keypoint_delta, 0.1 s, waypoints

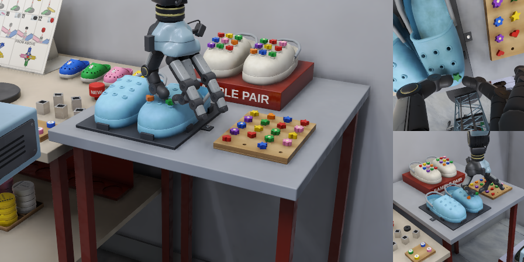R -48 459 1216, 1 100 0, 70 0 -71, 17, tips 0 -23 158, 30 121 159, 0 17 160, -30 121 159. Camera 1386, 1 40 92, 100 -1 0

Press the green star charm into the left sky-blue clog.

R500499500494499506505499495t500498500i500502499m500505500r500502499
